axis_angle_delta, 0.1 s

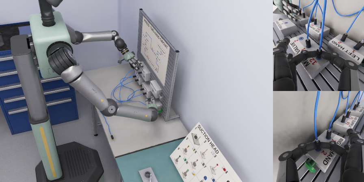R 630 -160 54, 36 70 -62, -3 67 74, 7, tips 0 -15 129, 23 77 146, 0 10 131, -23 77 145. L 632 160 170, 35 -70 -62, 4 67 -74, 7, tips 0 15 129, 23 -78 145, 0 -10 131, -23 -78 145. Base. Camera -17 -1386 1427, 29 69 -66, 93 -36 4

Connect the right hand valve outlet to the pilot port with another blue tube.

right position: 1.1 0.0 0.2; rotation: 0.07 -0.83 -0.55 0.4; gripper: 0.0; thumb: 0.0 1.7 -1.2; index: 0.0 0.0 0.0; middle: 0.0 -2.5 -1.8; ring: 0.0 0.0 0.0
left position: 1.1 0.0 0.2; rotation: -0.14 -0.78 0.61 0.4; gripper: 0.0; thumb: 0.0 -1.7 -1.2; index: 0.0 0.0 0.0; middle: 0.0 2.5 -1.8; ring: 0.0 0.0 0.0
base: 0.0 0.0 0.0
